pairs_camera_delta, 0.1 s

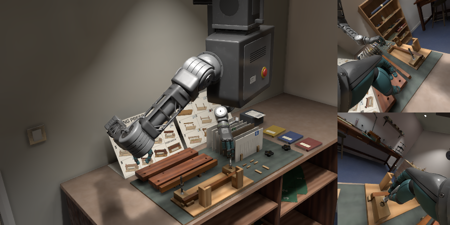R 312 213 1839, 10 99 10, -3 10 -99, 0, tips 14 39 124, 25 54 126, 6 48 124, -10 42 58. L -123 227 1692, 6 92 39, -95 17 -25, 27, tips 15 -25 125, 24 -67 125, 6 -68 125, -10 -40 66. Base. Camera 1059, -6 -92 -39

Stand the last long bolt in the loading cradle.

R: position x=-1 y=+0 z=-1 rotation rx=+0.0 ry=+0.2 rz=+0.3 thumb thumb_x=+1 thumb_y=+6 thumb_z=-2 index index_x=-2 index_y=-6 index_z=-2 middle middle_x=+0 middle_y=-1 middle_z=-1 ring ring_x=+0 ring_y=+0 ring_z=+0 | L: position x=+0 y=+0 z=+0 grip=+1 thumb thumb_x=+0 thumb_y=+0 thumb_z=+0 index index_x=+0 index_y=+0 index_z=+0 middle middle_x=-1 middle_y=+0 middle_z=+0 ring ring_x=+0 ring_y=+0 ring_z=+0 | base forward=+0 left=+0 turn_left=+0.0
